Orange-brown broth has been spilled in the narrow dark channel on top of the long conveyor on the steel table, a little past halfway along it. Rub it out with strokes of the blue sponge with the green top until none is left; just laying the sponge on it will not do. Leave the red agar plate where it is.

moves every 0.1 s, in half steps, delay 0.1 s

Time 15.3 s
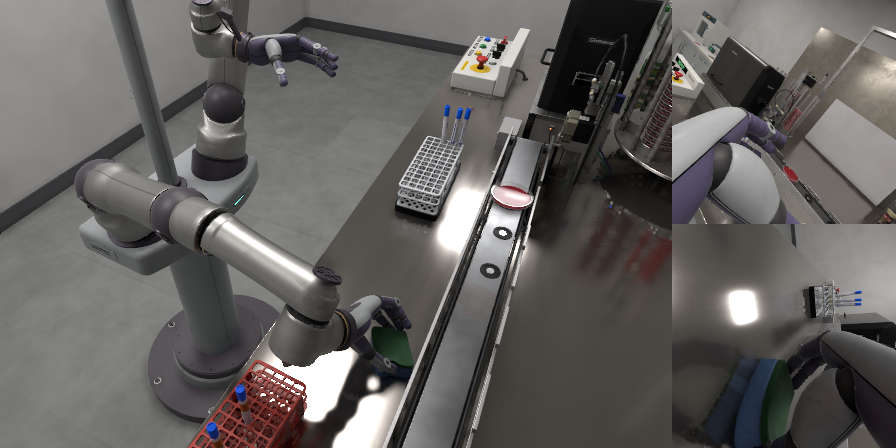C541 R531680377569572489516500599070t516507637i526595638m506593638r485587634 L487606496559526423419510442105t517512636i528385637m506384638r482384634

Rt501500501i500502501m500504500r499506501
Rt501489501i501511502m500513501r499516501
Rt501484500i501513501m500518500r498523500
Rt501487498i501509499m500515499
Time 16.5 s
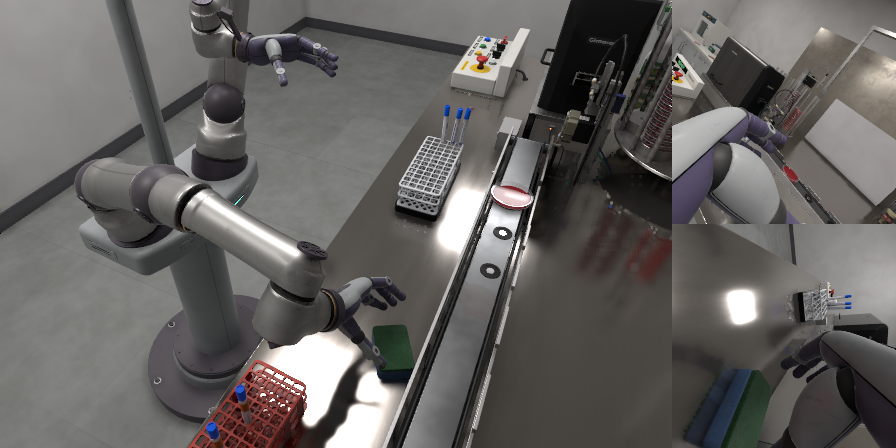C541 R525668379569572488517500599106t517489636i528614638m505614638r483614634 L487606496559526423419510442105t517512636i528385637m506384638r482384634

R461420525
R467436525
R474452522
R482470514
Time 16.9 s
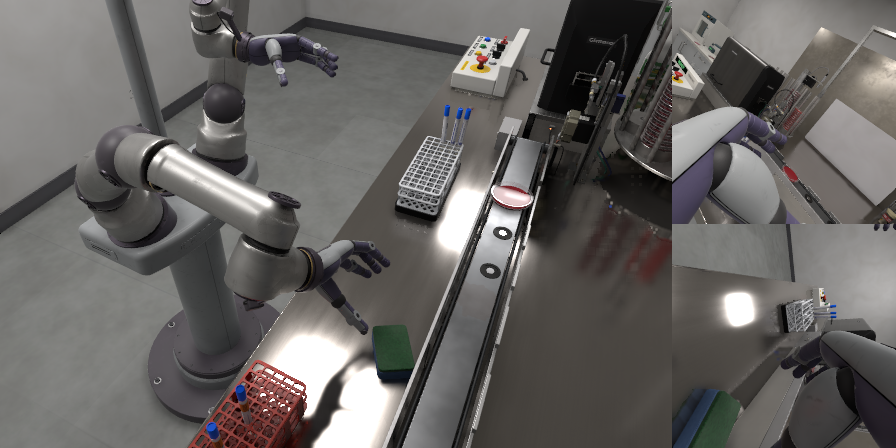C541 R517652384569572488517500599106t517489636i528614638m505614638r483614634 L487606496559526423419510442105t517512636i528385637m506384638r482384634

R492486506
hold
hold
hold
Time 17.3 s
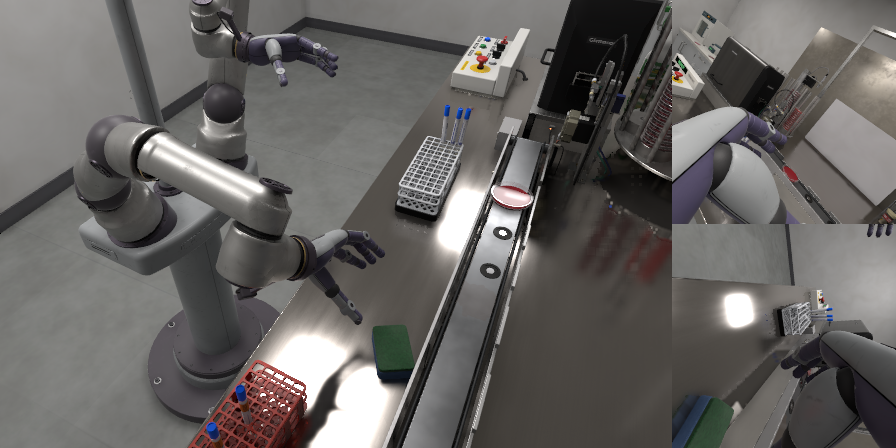C541 R515649385569572489516500599106t517489636i528614638m505614638r483614634 L487606496559526423419510442105t517512636i528385637m505384638r482384634

hold
hold
hold
hold
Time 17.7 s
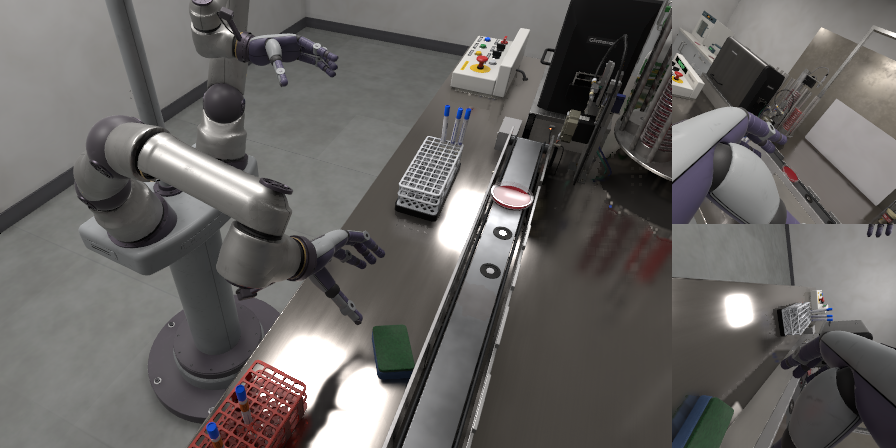C541 R515649385568572489516500599106t517489636i528614638m506614638r483614634 L487606496559526423419510442105t517512636i528385637m506384638r482384634

hold
hold
hold
hold
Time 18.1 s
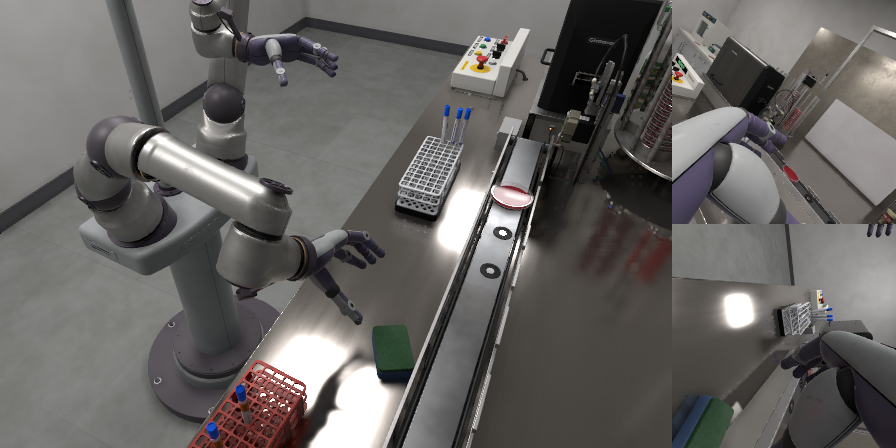C541 R515649385568572489516500599106t517489636i528614638m505614638r483614634 L487606496559526423419510442105t517512636i528385637m506384638r482384634

hold
hold
hold
hold
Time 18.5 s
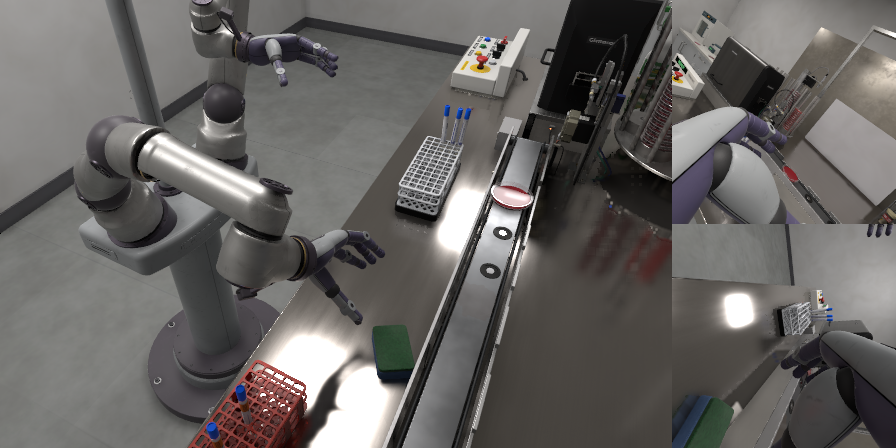C541 R515649385568572489516500599106t517489636i528614638m506614638r483614634 L487606496559526423419510442105t517512636i528385637m506384638r482384634

done
